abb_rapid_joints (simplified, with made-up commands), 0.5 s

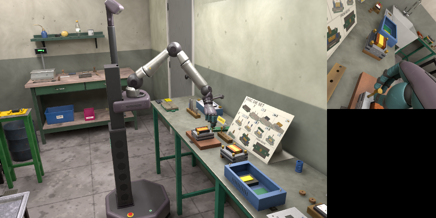R joints 18 53 -11 89 -52 41 114, 498 -344 968, -5 -6 -100, -13 -99 7, 5, tips 15 37 124, 24 57 125, 6 57 126, -10 43 56, -22 42 51. Torso joints 814. Base. Camera -168 -1754 1625, 22 92 -33, 97 -25 -4
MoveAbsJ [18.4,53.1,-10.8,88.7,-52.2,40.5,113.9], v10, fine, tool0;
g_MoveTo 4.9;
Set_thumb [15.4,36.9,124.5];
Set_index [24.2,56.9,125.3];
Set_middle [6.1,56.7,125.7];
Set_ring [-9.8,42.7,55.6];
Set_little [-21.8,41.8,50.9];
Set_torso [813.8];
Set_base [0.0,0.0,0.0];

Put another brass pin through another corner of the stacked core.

MoveAbsJ [17.2,57.9,-11.9,87.1,-53.2,39.2,117.0], v60, fine, tool0;
g_MoveTo 0.0;
Set_thumb [16.3,49.1,120.4];
Set_index [22.8,50.8,123.3];
Set_middle [5.8,49.6,122.6];
Set_ring [-10.0,42.7,55.6];
Set_little [-21.1,41.0,51.6];
